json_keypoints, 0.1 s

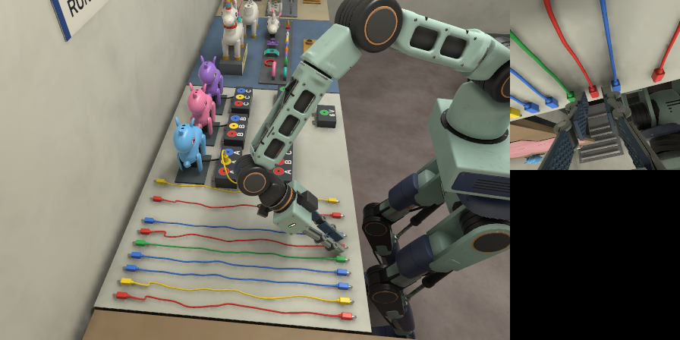R 325 273 29, -70 -6 -71, 9 -100 0, 24. Base. Camera 419 800 749, 13 -70 -70, -98 -19 1
{"arm": {"points": [408.9, 280.1, 113.9, 322.7, 294.5, 28.7, 326.7, 250.7, 28.7]}, "base": [0.0, 0.0, 0.000]}

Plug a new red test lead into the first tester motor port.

{"arm": {"points": [408.7, 280.2, 108.1, 322.7, 294.5, 22.7, 326.7, 250.7, 22.7]}, "base": [-0.1, 0.0, 0.000]}
